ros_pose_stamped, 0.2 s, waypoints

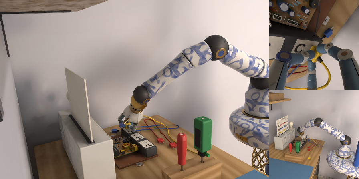R 609 -287 69, 0 -65 -76, 0 -76 65, 14, tips 0 -7 140, 18 3 145, -19 4 145. Base. Camera 1015 659 520, -42 -87 -26, -89 45 -6
pose: {position: {x: 0.6086, y: -0.2866, z: 0.0687}, orientation: {x: 0.938, y: 0.001, z: 0.000, w: 0.347}}
gripper: {position: 0.0136}
thumb: {thumb_x: 0.0000, thumb_y: -0.0065, thumb_z: 0.1403}
index: {index_x: 0.0183, index_y: 0.0035, index_z: 0.1454}
middle: {middle_x: -0.0188, middle_y: 0.0040, middle_z: 0.1453}
base: {forward: 0.0000, left: 0.0000, turn_left: 0.000}

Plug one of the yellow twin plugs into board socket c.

pose: {position: {x: 0.6082, y: -0.2893, z: 0.0580}, orientation: {x: 0.938, y: 0.000, z: -0.002, w: 0.346}}
gripper: {position: 0.0107}
thumb: {thumb_x: 0.0000, thumb_y: -0.0069, thumb_z: 0.1415}
index: {index_x: -0.0168, index_y: -0.0039, index_z: 0.1224}
middle: {middle_x: 0.0160, middle_y: -0.0030, middle_z: 0.1233}
base: {forward: 0.0001, left: -0.0001, turn_left: 0.000}
